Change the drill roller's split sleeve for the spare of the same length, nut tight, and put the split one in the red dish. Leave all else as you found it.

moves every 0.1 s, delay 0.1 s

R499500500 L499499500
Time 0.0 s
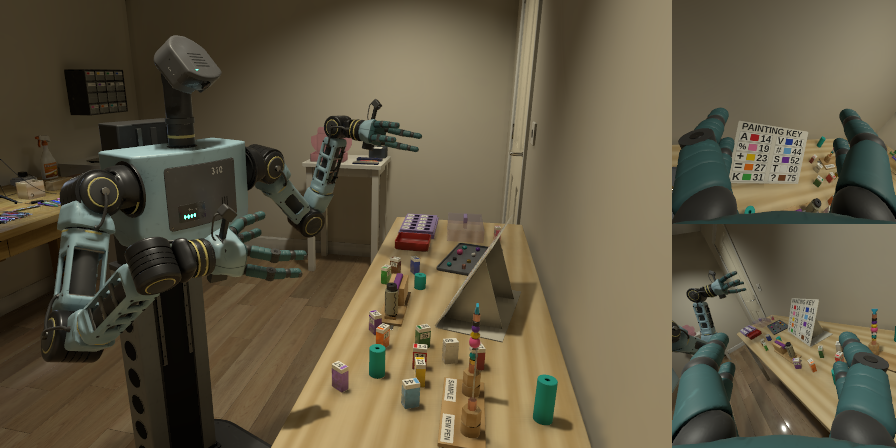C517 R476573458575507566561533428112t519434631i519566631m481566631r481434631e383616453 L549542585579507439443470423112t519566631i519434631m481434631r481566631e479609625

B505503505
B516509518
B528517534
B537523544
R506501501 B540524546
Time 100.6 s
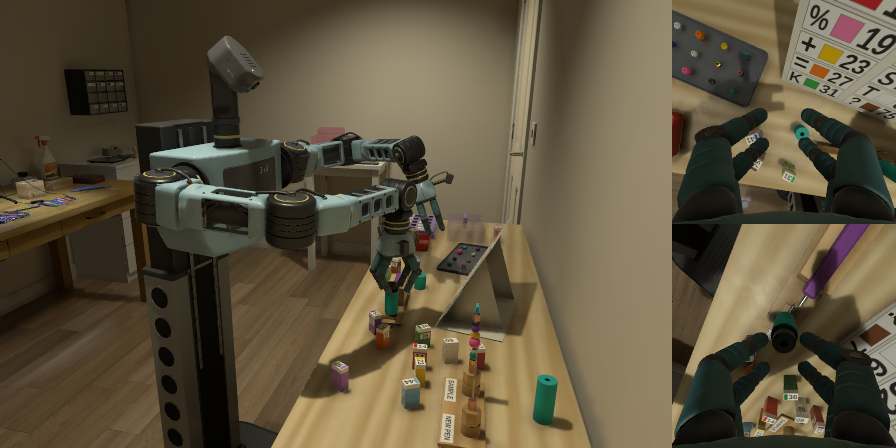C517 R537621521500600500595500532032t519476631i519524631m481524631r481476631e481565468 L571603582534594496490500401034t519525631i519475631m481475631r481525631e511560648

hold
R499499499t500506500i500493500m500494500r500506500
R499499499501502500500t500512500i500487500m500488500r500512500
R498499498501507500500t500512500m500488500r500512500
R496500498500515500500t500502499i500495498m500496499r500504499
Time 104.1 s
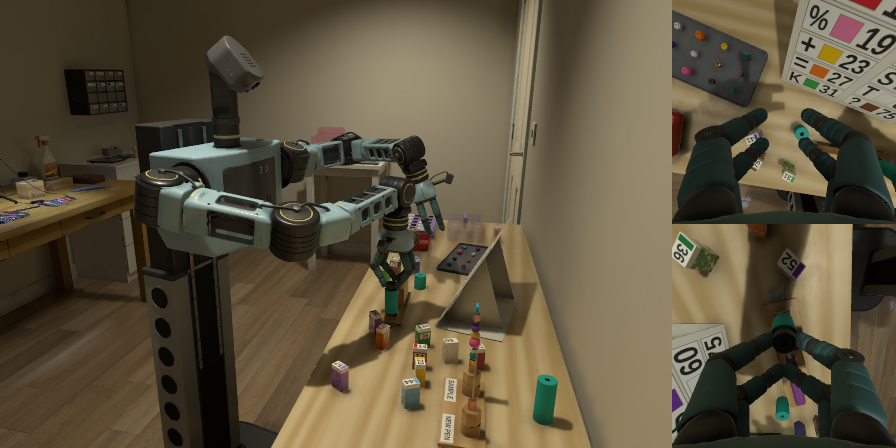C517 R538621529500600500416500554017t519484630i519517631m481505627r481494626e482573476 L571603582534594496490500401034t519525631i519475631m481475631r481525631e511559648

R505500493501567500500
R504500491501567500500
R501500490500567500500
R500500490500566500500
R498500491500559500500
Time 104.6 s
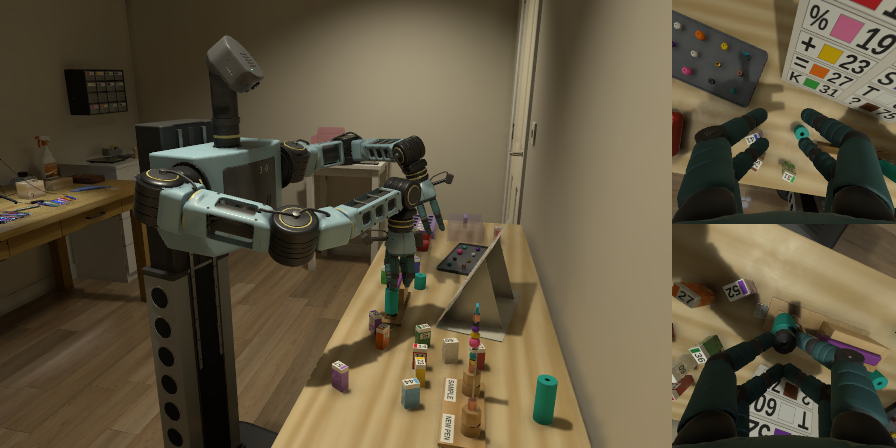C517 R540621525500600500501500600017t519484630i519517631m481505627r481494626e481575476 L571603582534594496490500401034t519525631i519475631m481475631r481525631e511559648

R497500493500548500500e497510498
R497500495500530500500
Rt500520491i500468482
hold
hold
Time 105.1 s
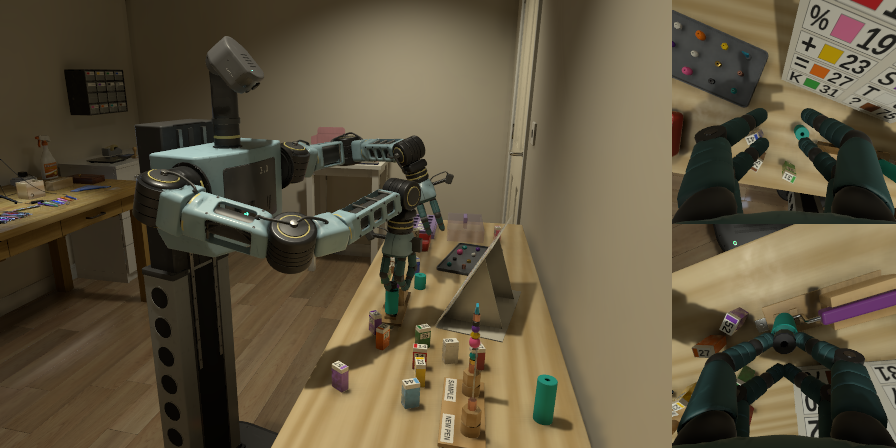C517 R539621523500600500553500585017t519484630i519517631m481505627r481494626e480578475 L571603582534594496490500401034t519525631i519475631m481475631r481525631e511560648

hold
Rt500510496i500482493m500491495r500509495
R499499500500498500500t500499500i500499500m500499500r500499500
R500499501500489500500t500498500i500502500m500502500r500498500
R500499503500476499500t500497500i500504500m500504500r500496500
R500499507500458499500t500494500i500506499m500511501r500491501
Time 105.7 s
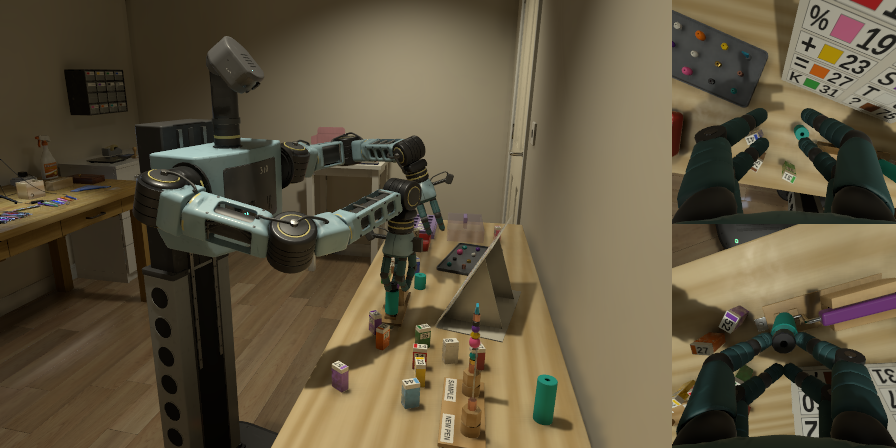C517 R540621523500600500542500591023t519481630i519520631m481507627r481492627e481578475 L571603582534594496490500401034t519525631i519475631m481475631r481525631e511560648

R500500509500442499500t500493501i500506500m500513503r500488503
R499499511500433500500t500496500i500503500m500512503r500489503
R497499511500430500500t500500501m500509502r500492502
R494499510500429500500t500501500r500495502
R492499508500429499500m500503501r500496501
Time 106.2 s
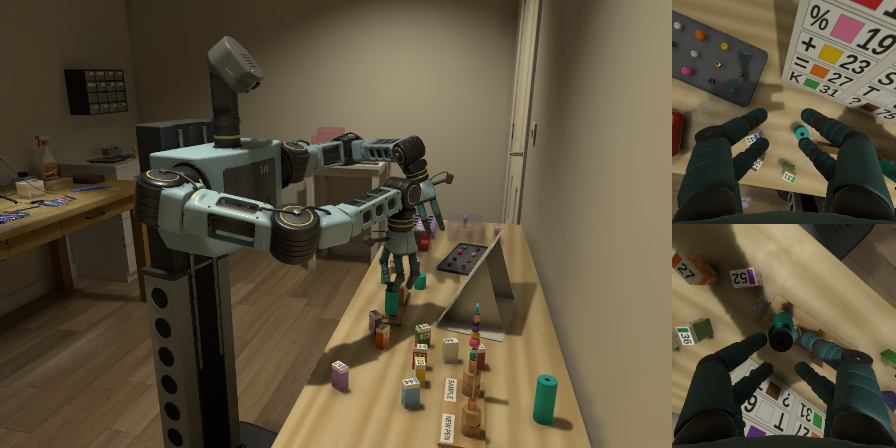C517 R539621528500600500449500586032t519476631i519524631m481522630r481479630e482574477 L571603582534594496490500401034t519525631i519475631m481475631r481525631e511560648

R490499507500429499500m500502501
R489499505500429499500
R488500502500429500500
R487500500500429500500e499499493
R487499498500429500500e498501492
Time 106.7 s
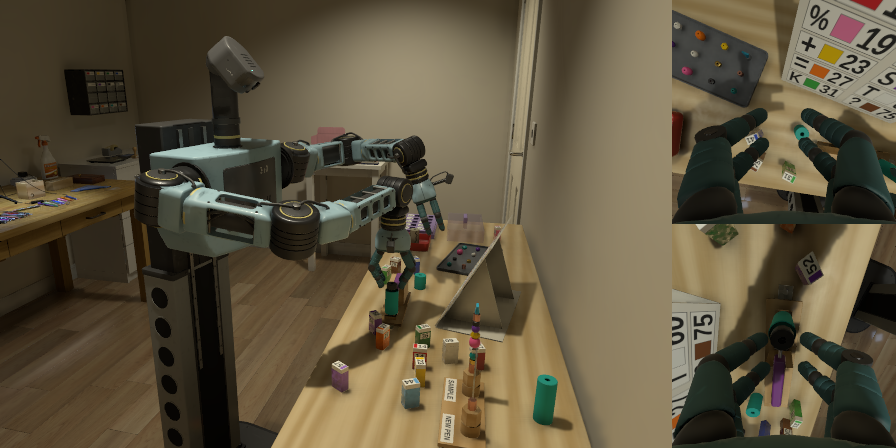C517 R535621530500600500400500494032t519476631i519524631m481524631r481476631e482572475 L571603582534594496490500401034t519525631i519475631m481475631r481525631e511560648

R488499496500429500500e498499491
R489499494500429499500
R491500491500429499500
R493500489500429500500
R495500489500429500500
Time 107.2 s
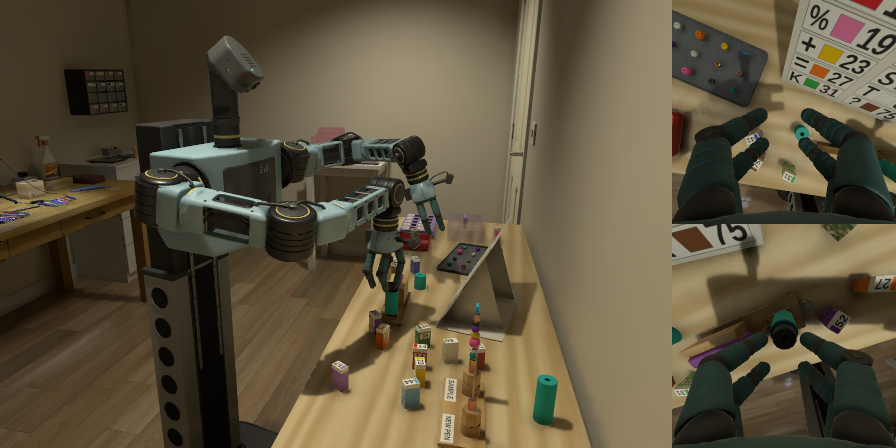C517 R531621528500600500449500414032t519476631i519524631m481524631r481476631e481571470 L571603582534594496490500401034t519525631i519475631m481475631r481525631e511559648

R497499489500428500500
R500499488500428500500
R502499489500429500500
R504499490500429499500
R507499491500429499500
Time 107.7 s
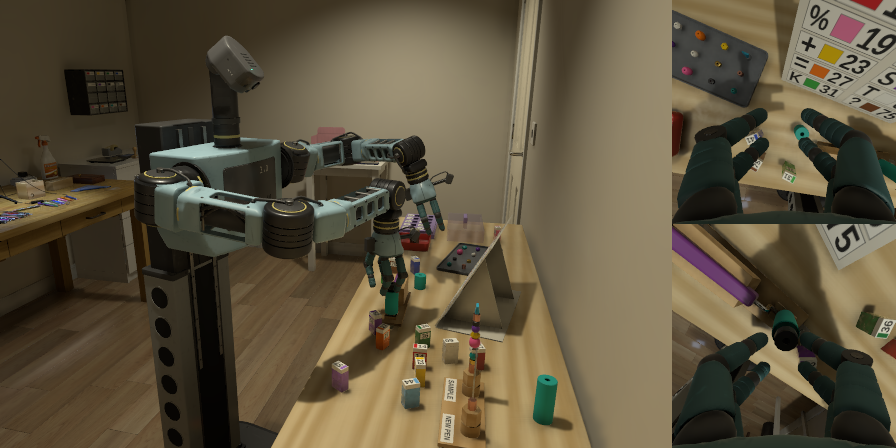C517 R531621523500600500553501415032t519476631i519524631m481524631r481476631e480568466 L571603582534594496490500401034t519525631i519475631m481475631r481525631e511559648

R508500493500429499500
R509500496500429500500
R509499498500430500500
R509499499500439499500
R506499500500451499500
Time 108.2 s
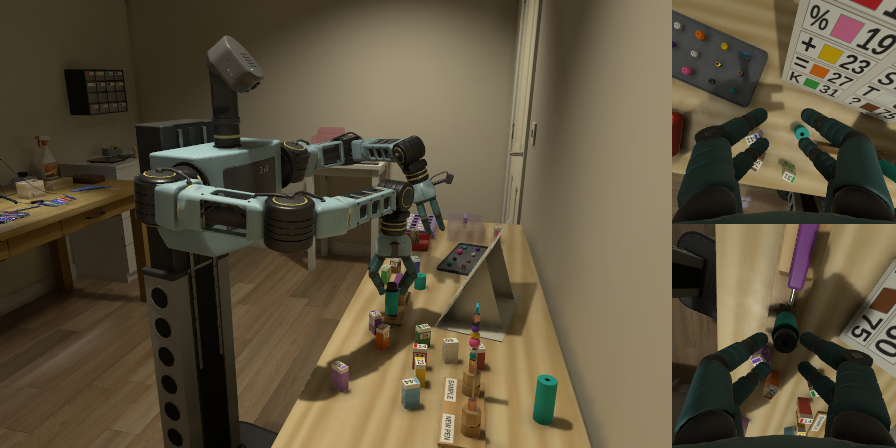C517 R536621521500600501599500515032t519476631i519524631m481524631r481476631e481565467 L571603582534594496490500401034t519525631i519475631m481475631r481525631e511559648

R503499501500470499500
R501499500500485500500
hold
hold
hold
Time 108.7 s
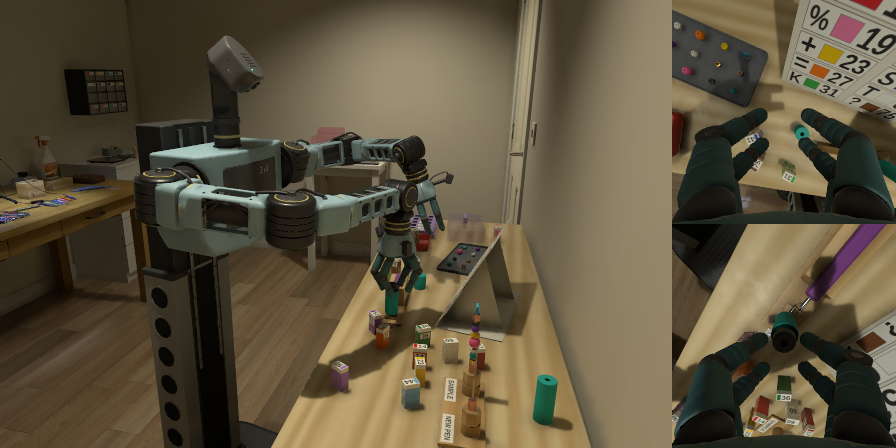C517 R537621521500600501591500541032t519476631i519524631m481524631r481476631e481565468 L571603582534594496490500401034t519525631i519475631m481475631r481525631e511559648

Rt500506500i500494500m500494500r500505500
R498500499499502499500t500512500i500488500m500488500r500511500
R497500499499508499500t500512500i500488500m500488500r500511500
R496500499500515500500t500501499i500497499m500497499r500502499
R495500498500528500500t500507496i500486494m500490495r500510496e498506497
R493500498500540500500t500515492i500474487m500480489r500520490
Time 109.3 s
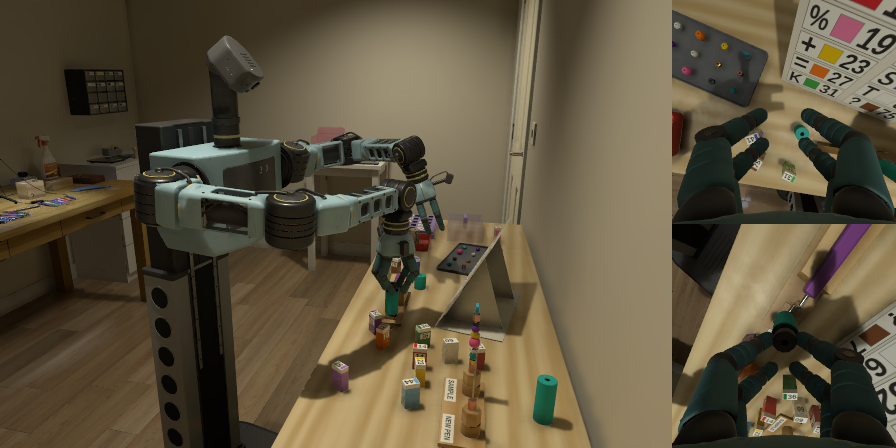C517 R537621521500600500597500525020t519482631i519518631m481513630r481486630e481565468 L571603582534594496490500401034t519525631i519475631m481475631r481525631e511559648

R491500499500552500500t500520490i500470483m500475485r500525486
R489499501500561500500t500519491i500471484m500483489r500517489
R488499503501566500500t500521491i500469483m500482490r500518490
R489499505501568500500m500483490r500517490
R491499507500568500500
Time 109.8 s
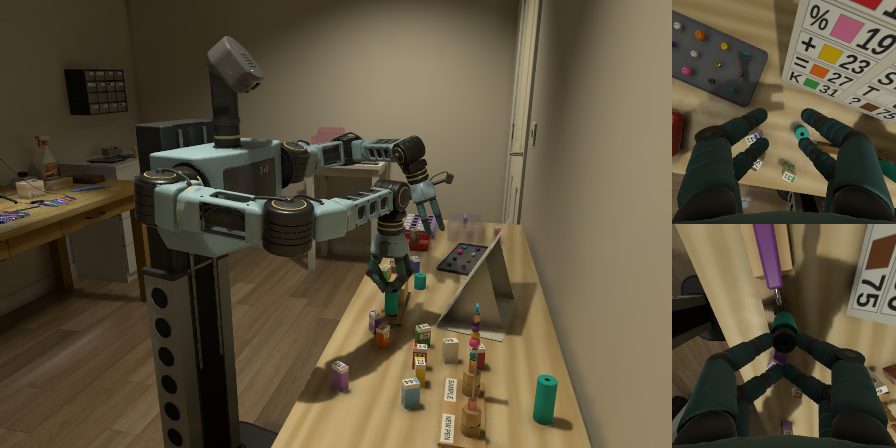C517 R533621521500600500580500439017t519484630i519517631m481504626r481494626e480567465 L571603582534594496490500401034t519525631i519475631m481475631r481525631e511560648

R492499509500569500500
R494500510500569500500
R496500510501569500500e501507507
R498500511501568500500e502508510
R501499511501568500500e502508512
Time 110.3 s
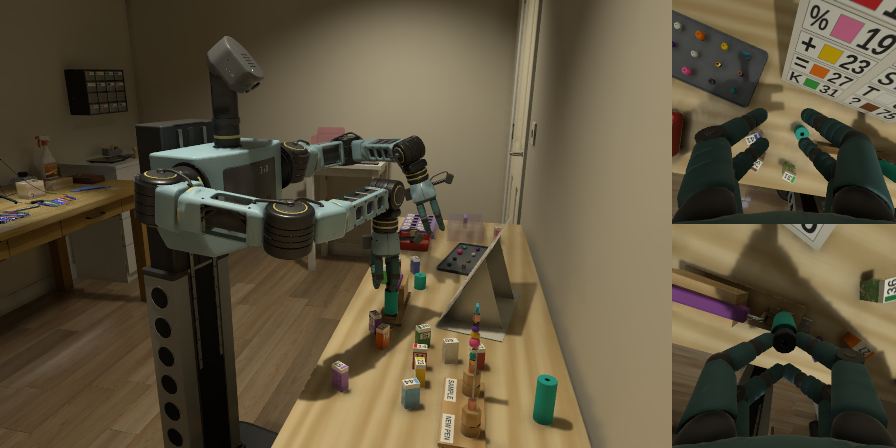C517 R531621526500600500487500401017t519484630i519517631m481504626r481494626e480570468 L571603582534594496490500401034t519525631i519475631m481475631r481525631e511559648

R503499510500568500500
R505499509500569500500
R506500507500569500500
R507500505500568500500
R509500503500568500500
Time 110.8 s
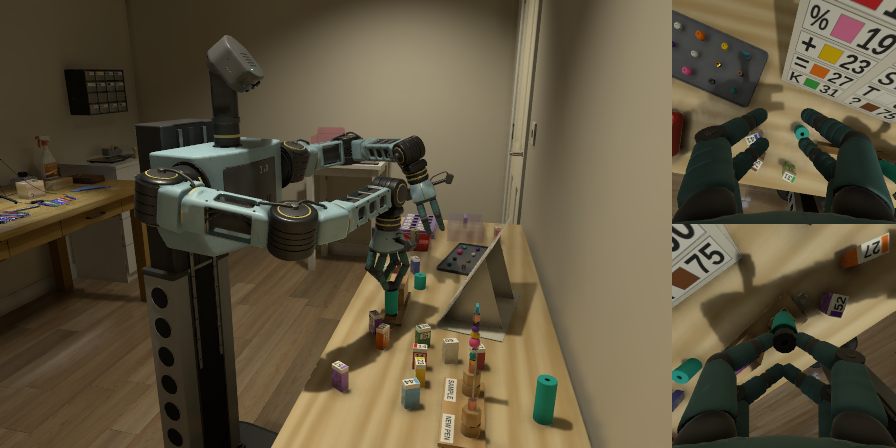C517 R534621529500600500408500462017t519484630i519517631m481504626r481494626e482572473 L571603582534594496490500401034t519525631i519475631m481475631r481525631e511559648

R509500501500568500500
R509500499500569499500
R509500497500569499500
R508499495500569499500e500507507
R507499493501568500500
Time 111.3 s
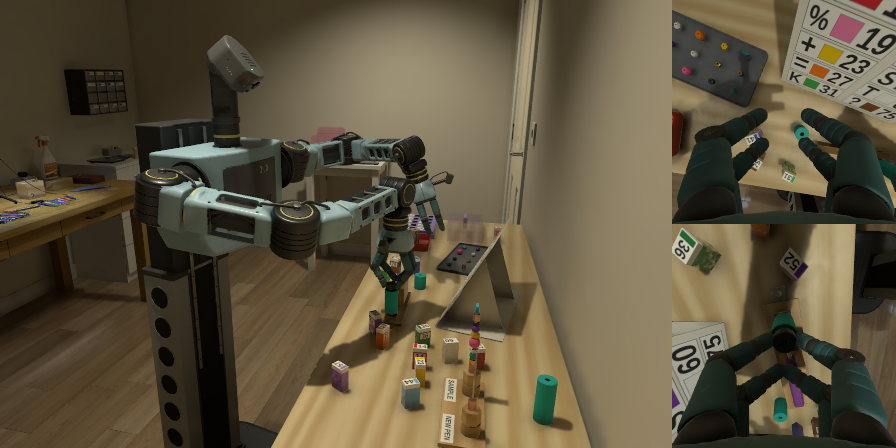C517 R538621529500600499415500552017t519484630i519517631m481504626r481494626e482572477 L571603582534594496490500401034t519525631i519475631m481475631r481525631e511559648

R505500492501568500500
R503500491500568500500
R501500490500569500500
R499500489500567499500
R497500491500559499500
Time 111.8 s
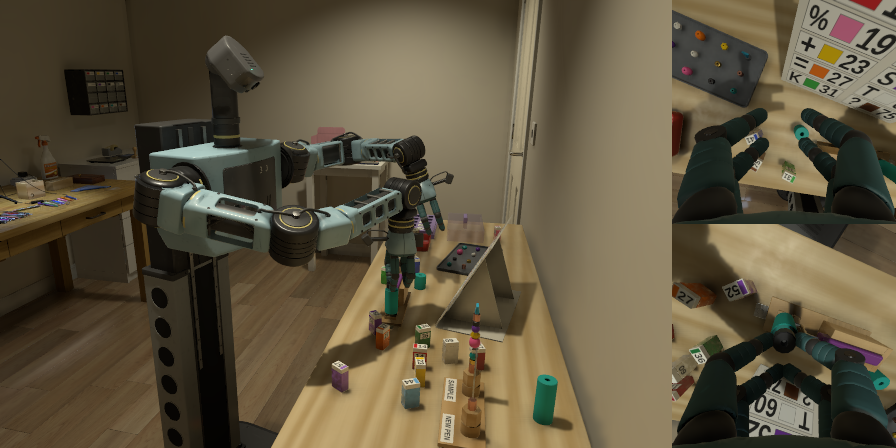C517 R540621524500600500513500599017t519484630i519517631m481504626r481494626e481576476 L571603582534594496490500401034t519525631i519475631m481475631r481525631e511559648

R497500492500548500500
R497500495500530500500
R498500497500515500500
hold
hold
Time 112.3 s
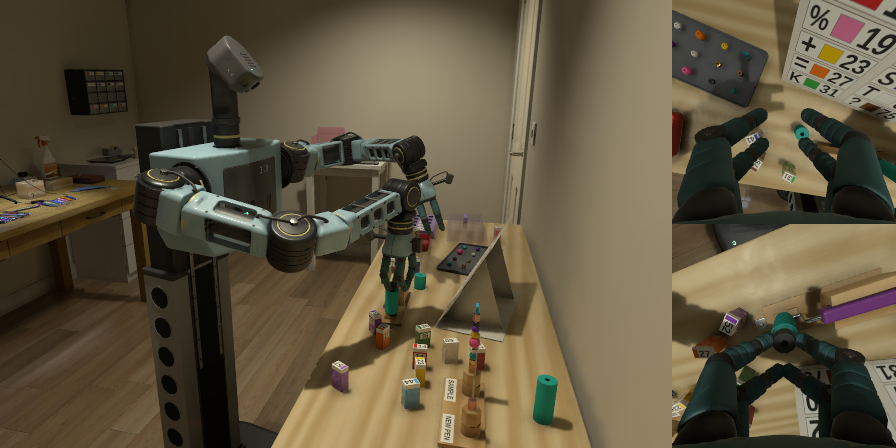C517 R539621523500600500554500584017t519484630i519517631m481504626r481494626e480578475 L571603582534594496490500401034t519525631i519475631m481475631r481525631e511559648

hold
Rt500515494i500475488m500487493r500513493
R499499500500497500500t500505498i500491497m500495498r500505498
R500499502500488500500t500499500i500501500m500501500r500499500
R500499503500476500500t500497500i500503500m500503500r500497500
R500500506500458500500t500496500i500505500m500505500r500495500
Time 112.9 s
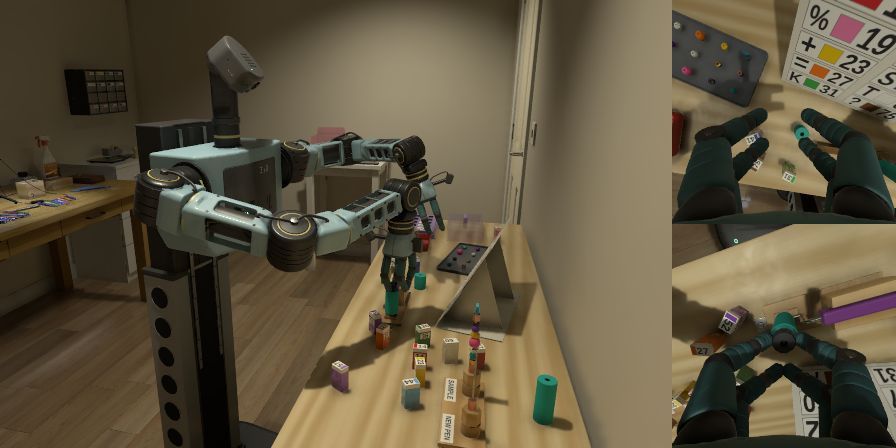C517 R540622523500600500543500590022t519481630i519519631m481506627r481492627e481577475 L571603582534594496490500401034t519525631i519475631m481475631r481525631e511559648

R500499509500443499500t500494500i500506500m500512502r500490502
R499499511500433499500i500504500m500513503r500488503
R497499511500430500500t500498500i500502500m500512503r500489503
R494499510500429500500m500508502e502495505
R492499509500429500500r500496501e500498502
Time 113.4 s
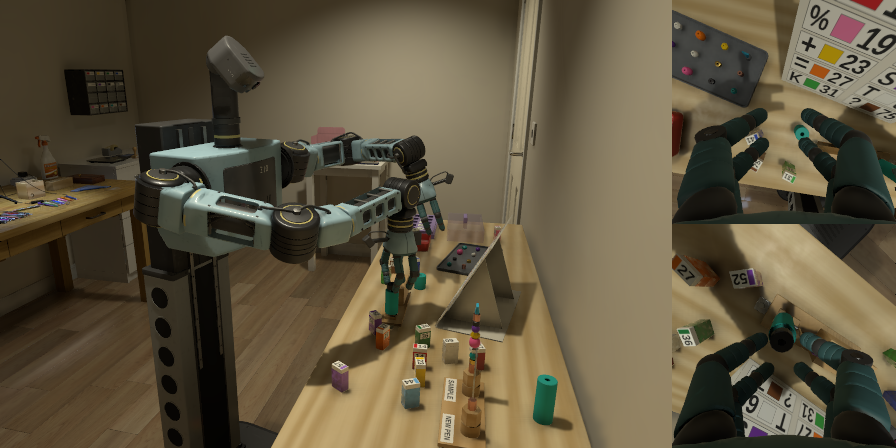C517 R540621527500600500460500592032t519476630i519524631m481520630r481480630e482574477 L571603582534594496490500401034t519525631i519475631m481475631r481525631e511559648

R490499507500429499500t500500501m500503501r500497501
R489500505500429499500
R488500502500429500500
R488500500499429500500
R488499498500429500500
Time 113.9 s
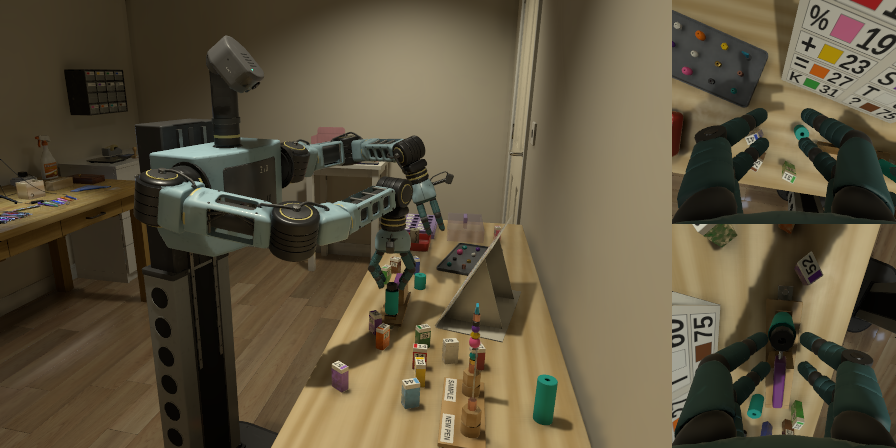C517 R535622530500600500400500496032t519476631i519524631m481524631r481476631e482572475 L571603582534594496490500401034t519525631i519475631m481475631r481525631e511559648

R488499496500429500500
R489499493500429500500
R490499492500428500500
R492499490500428500500
R495499489500429500500e498498491
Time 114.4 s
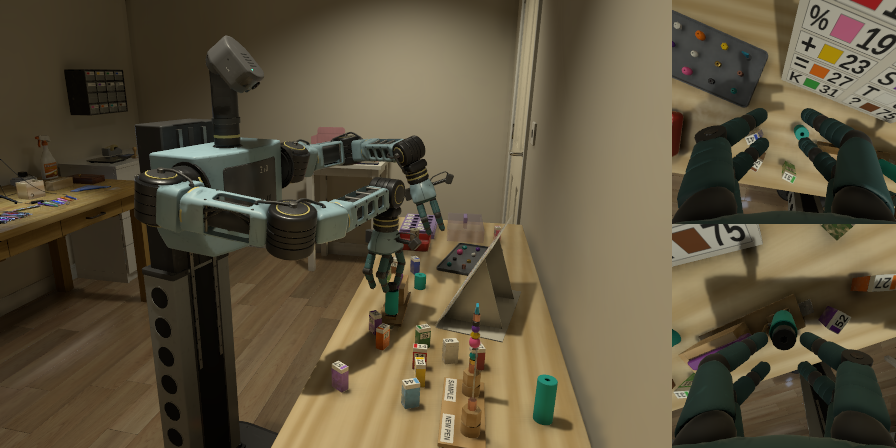C517 R531621527500600500458500409032t519476631i519524631m481524631r481476631e481570469 L571603582534594496490500401034t519525631i519475631m481475631r481525631e511559648

R497500488500429500500e498499492
R500500488500429500500
R502500489500429500500
R504499490500429500500
R506499492500429499500
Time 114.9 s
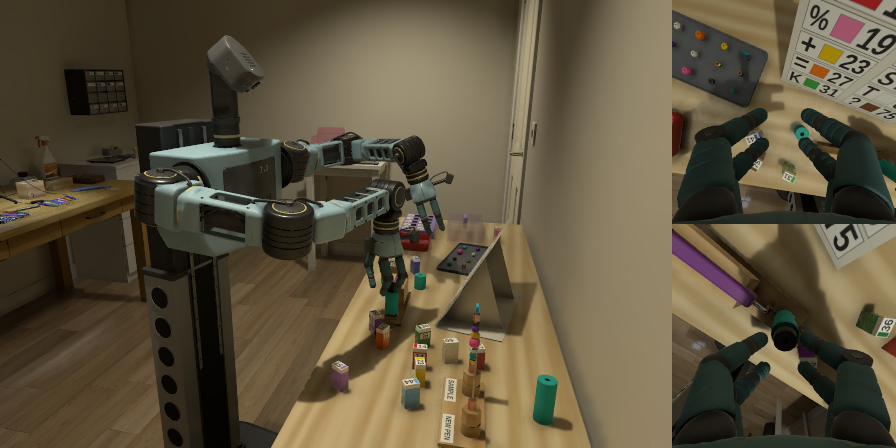C517 R532622522500600500561500420032t519476631i519524631m481524631r481476631e480568466 L571603582534594496490500401034t519525631i519475631m481475631r481525631e511559648

R508499493500429499500
R509499495500429499500
R510499497500430500500
R509499499499439500500
R507499501499451499500
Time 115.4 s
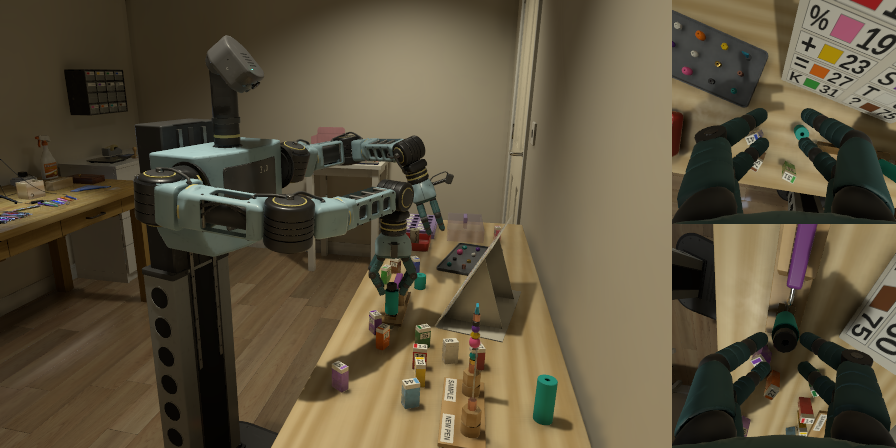C517 R536621520500600500600500505032t519476631i519524631m481524631r481476631e480566466 L571603582534594496490500401034t519525631i519475631m481475631r481525631e511559648

R503500501500469499500
hold
hold
hold
hold
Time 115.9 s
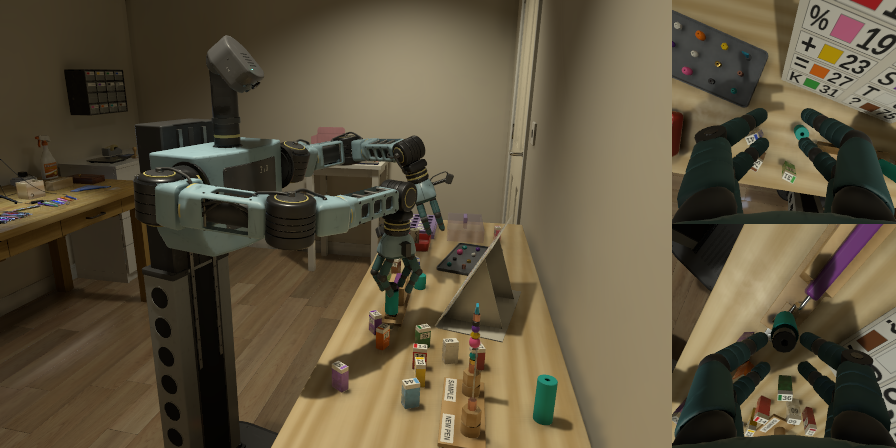C517 R537622521500600500592499540032t519476631i519524631m481524631r481476631e481565468 L571603582534594496490500401034t519525631i519475631m481475631r481525631e511559648

Rt500507499i500494500m500495500r500506500
R498499500500502500500t500513499i500488500m500489500r500512500
R498499499500507501500t500512500m500489500r500512500
R497499499500515500500t500501499i500497499m500497499r500503499
R495499499500527500500t500508495i500485493m500489494r500510494
R493500499500540500500t500516491i500474486m500480488r500520488
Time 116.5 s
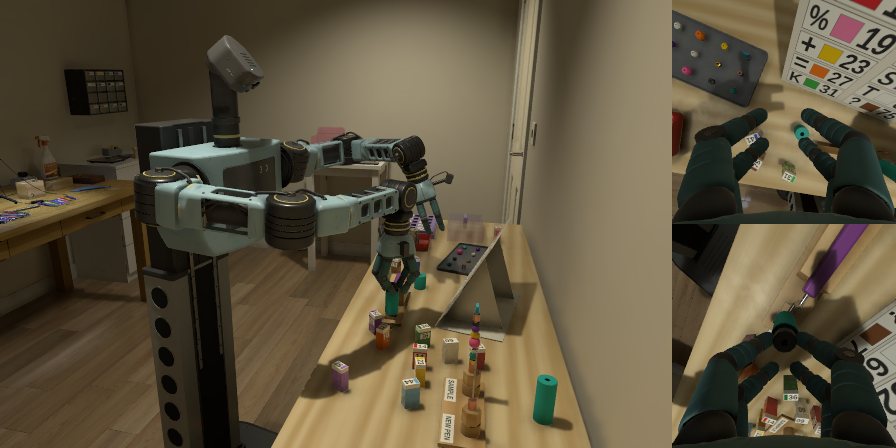C517 R537621521500600500597500524019t519483631i519518631m481513629r481487630e481565468 L571603582534594496490500401034t519525631i519475631m481475631r481525631e511559648

R490499499500552500500t500519490i500471484m500476486r500524486e498505495
R489499501500561500500t500521491i500470484m500482490r500518490e498507496
R488499503500566500500t500520492
R489499505500568500500m500484491
R491499507500568500500m500484491
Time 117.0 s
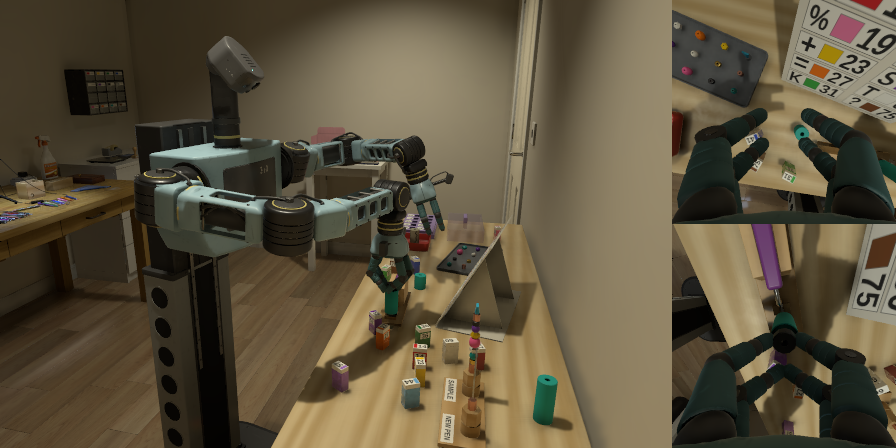C517 R533621521500600500585500447017t519484630i519517630m481505626r481495626e480567466 L571603582534594496490500401034t519525631i519475631m481475631r481525631e511560648

R492500508500568500500
R494500509500569500500
R496499510501569500500
R499499511501568500500
R501499511500568500500e502507512
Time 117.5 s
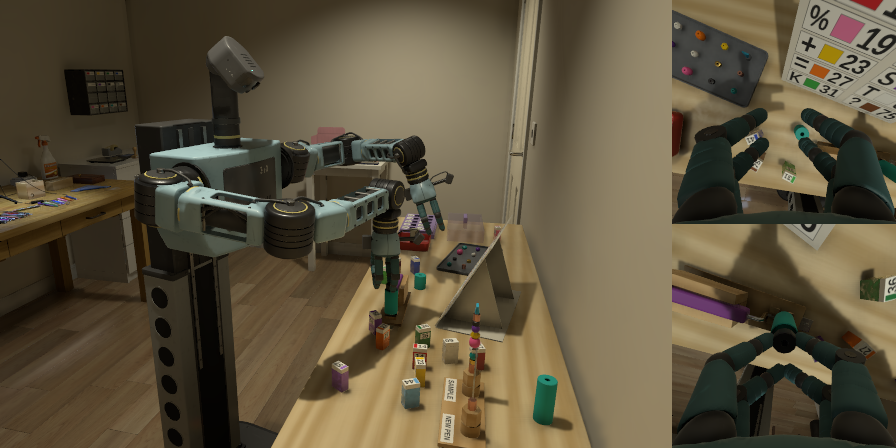C517 R531622525500600500497500400017t519484630i519517630m481505626r481495626e480569467 L571603582534594496490500401034t519525631i519475631m481475631r481525631e511560648

R503499510500568500500e503509515
R505500509500568500500e502507514
R506500507500568499500
R507500505500568500500
R508499503500569500500
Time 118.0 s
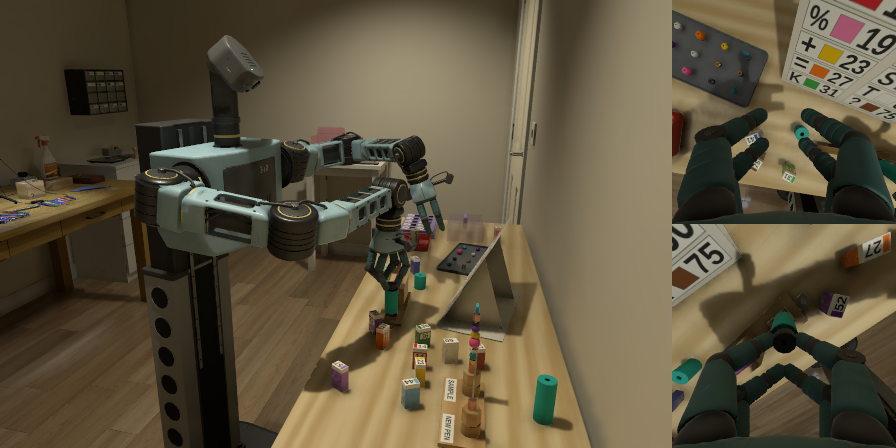C517 R533622529500600500412500452017t519484630i519517630m481505626r481495626e481571473 L571603582534594496490500401034t519525631i519475631m481475631r481525631e511559648

R509499501500569500500
R509499499500568499500
R509500497500568499500
R508500495500568500500
R507499493500568500500e499507505
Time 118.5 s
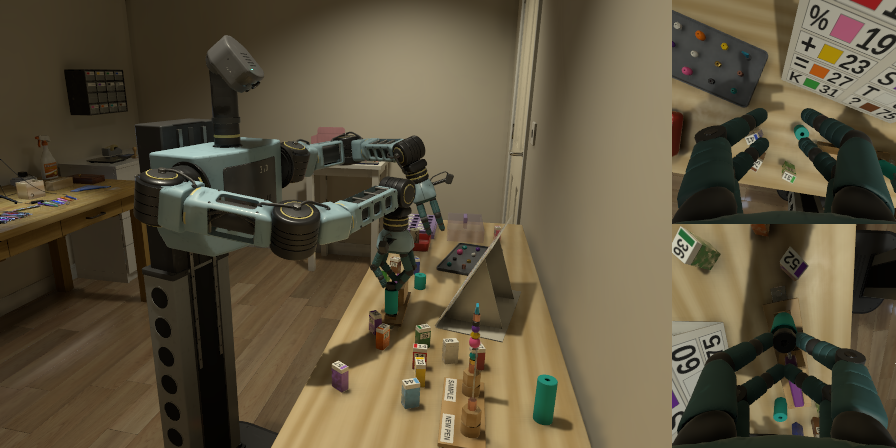C517 R538622529500600500421500561017t519484630i519517630m481505626r481495626e482572477 L571603582534594496490500401034t519525631i519475631m481475631r481525631e511559648

R505499491500568500500
R503499490500568500500
R501500490500569500500
R499500489500567499500
R497499491500559499500
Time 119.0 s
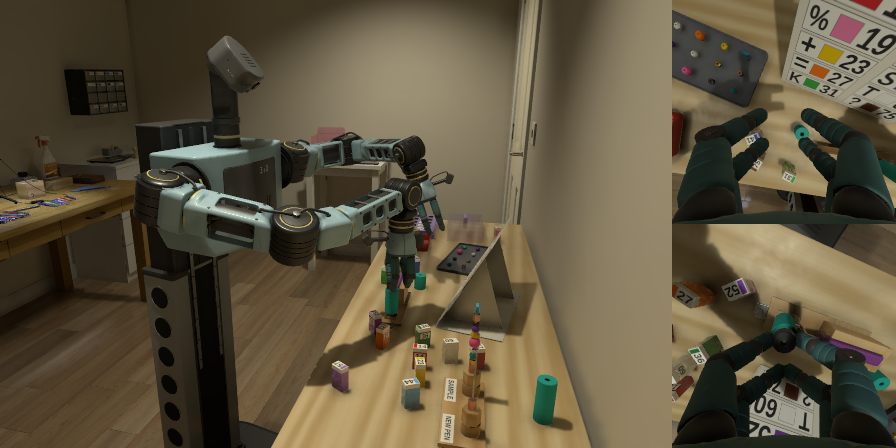C517 R540622524500600500512500599017t519484630i519517630m481505626r481495626e481576476 L571603582534594496490500401034t519525631i519475631m481475631r481525631e511559648

R497499493500548500500
R497500495500530500500
hold
hold
R499499499500501500500
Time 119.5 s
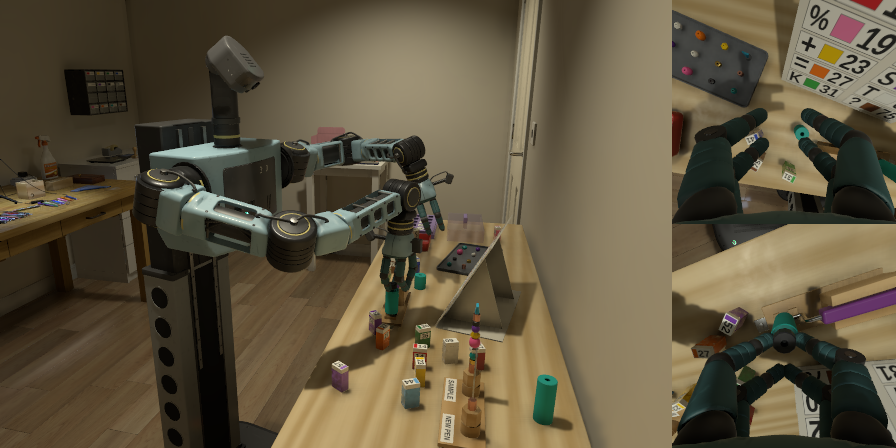C517 R539622523500600500554500584017t519484630i519517630m481505626r481495626e481577475 L571603582534594496490500401034t519525631i519475631m481475631r481525631e511559648

hold
Rt500515494i500476489m500487493r500513493
Rt500505498i500492497m500496498r500504498
R499499500500498500500t500499500i500501500m500501500r500499500
R499500502500489500500t500497500i500503500m500503500r500497500
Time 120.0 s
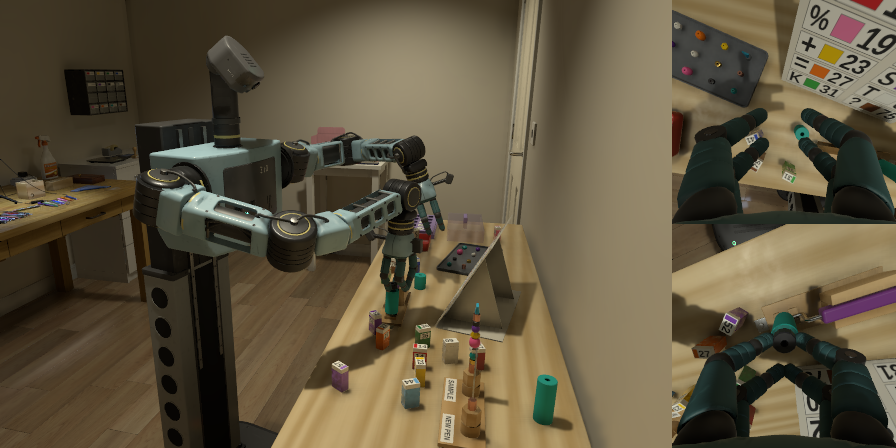C517 R540622523500600500554500584019t519483630i519518631m481506626r481494626e481577475 L571603582534594496490500401034t519525631i519475631m481475631r481525631e511559648

R500500504500476500500t500495500i500505500m500505500r500495500
R500499506500460500500t500494500i500506500m500511502r500489502
R500499508500448500500i500503501m500512504r500487504
R499499509500440499500t500498501m500511504r500489504
R497499510500437500500r500492502
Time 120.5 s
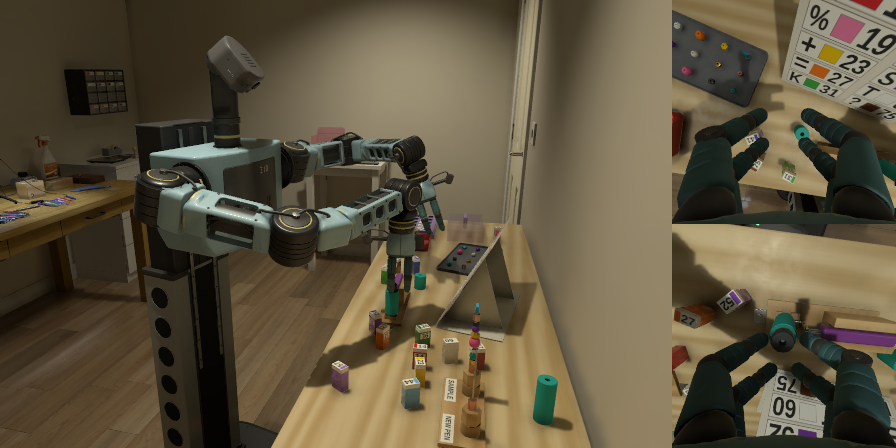C517 R540622525500600500496500600032t519476631i519524631m481519630r481481630e482575477 L571603582534594496490500401034t519525631i519475631m481475631r481525631e511559648

R496499509500437500500m500505501r500495501
R494499508500437500500
R492500507500437500500
R491499506500437500500e500499500
R490500504500437500500
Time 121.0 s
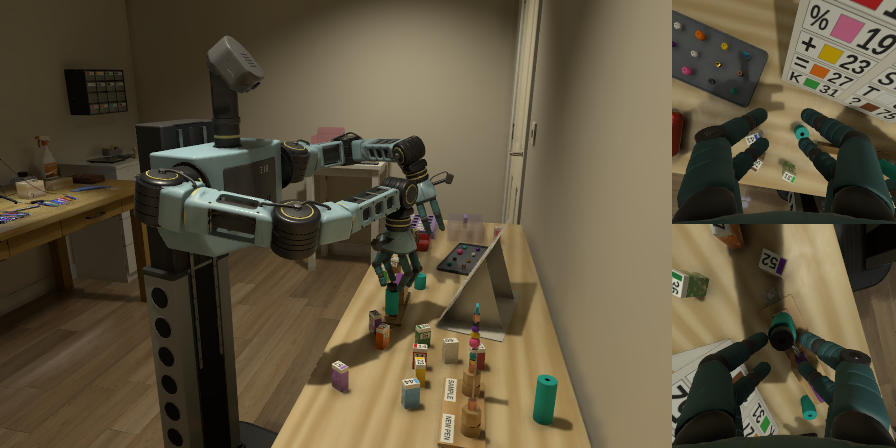C517 R538622529500600499415500553032t519476631i519524632m481524631r481477631e482572477 L571603582534594496490500401034t519525631i519475631m481475631r481525631e511559648

R489499502501436500500
R488499500501436500500
R488499499500436500500
R489500497500437500500
R490499495500438500500
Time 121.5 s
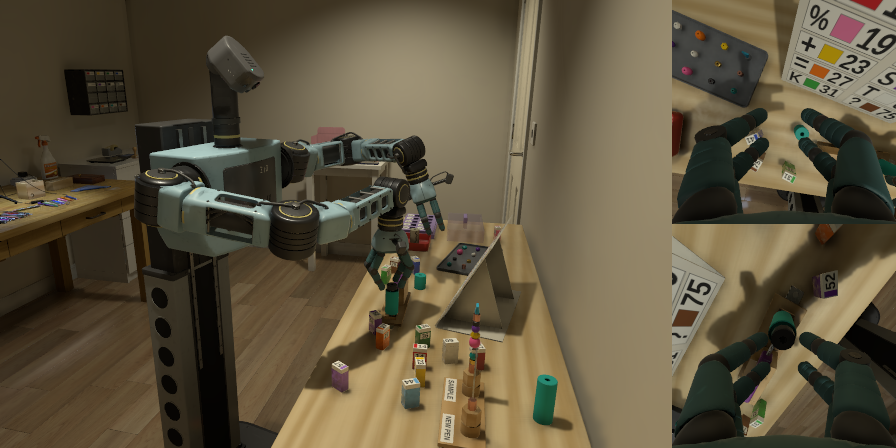C517 R534622529500600500409500460032t519476631i519524632m481524631r481476631e482571473 L571603582534594496490500401034t519525631i519475631m481475631r481525631e511559648

R491500494500445500500
R493499494500454500500
R496499496500471500500
R498499498500486500500
hold
